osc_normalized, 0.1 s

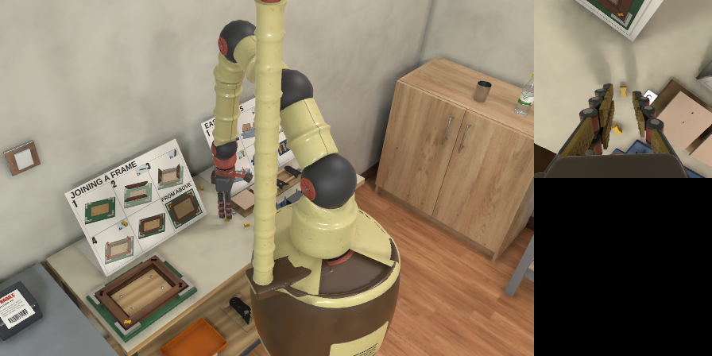R 536 69 53, 0 0 -100, 84 -55 0, 27. Base. Camera -712 529 1299, 69 -34 -64, -42 -91 3

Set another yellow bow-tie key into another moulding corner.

[0.002, -0.002, -0.041, 0.000, 0.000, 0.000, 0.59, 0.000, 0.000, 0.000]
